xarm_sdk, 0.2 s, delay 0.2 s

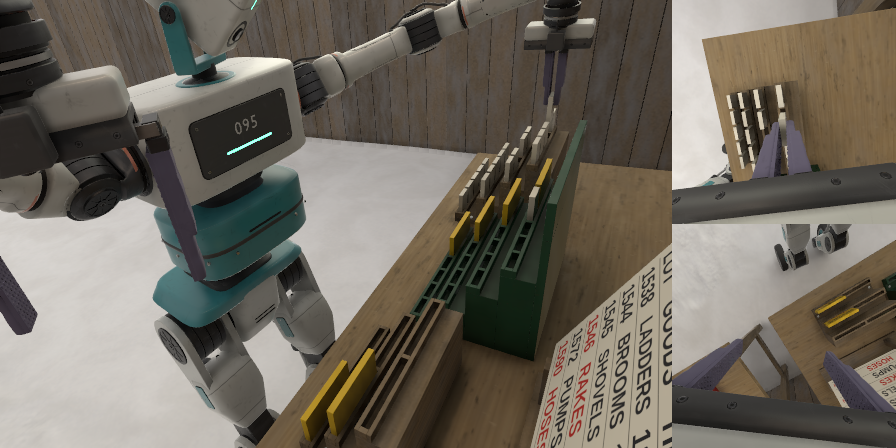R 390 -352 401, 0 0 -100, 52 86 0, 128. L 446 645 268, -1 10 -100, 99 14 0, 9. Base. Camera 740 -437 612, -59 62 -52, 77 63 -13
right.set_servo_cartesian([390.1, -351.8, 401.0, 179.8, 0.0, 148.9])
right.set_gripper_position(850)
left.set_servo_cartesian([446.2, 644.9, 267.9, 179.8, -5.7, 98.2])
left.set_gripper_position(59)
base.move(0.0, 0.0, 0.0)

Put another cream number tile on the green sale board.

right.set_servo_cartesian([390.2, -351.9, 400.9, 179.8, 0.0, 148.9])
left.set_servo_cartesian([461.5, 579.4, 312.6, 179.9, -6.0, 98.2])
left.set_gripper_position(0)
